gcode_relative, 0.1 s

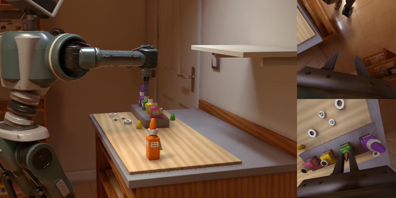R 547 -178 996, 0 1 -100, 73 68 1, 15. L 373 272 1066, 1 0 -100, -29 96 0, 52. Base. Camera -931 -1433 1320, 75 63 -18, 64 -77 0

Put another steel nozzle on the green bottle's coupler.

T1 G91 G1 X0.0 Y0.0 Z0.0 A0.0 B0.0 C0.0 S31.3
